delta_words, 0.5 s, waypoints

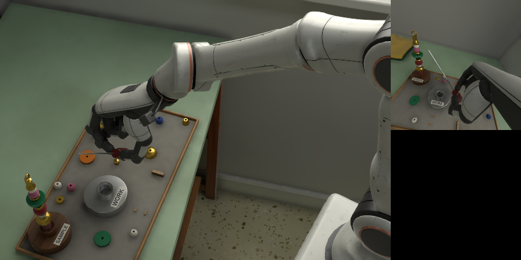R -156 1028 693, -10 96 -28, -87 5 50, 5, tips 24 48 155, 26 85 157, 9 64 89, -14 61 79, -31 59 72. Base. Camera 1144, 0 80 59, 100 0 0

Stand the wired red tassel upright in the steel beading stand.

R left 26 down 5 near 31 tipnear 23 cw 6 tipleft 18 close 5t501511495i502490495m500500500r499500500l501500500 B500500500
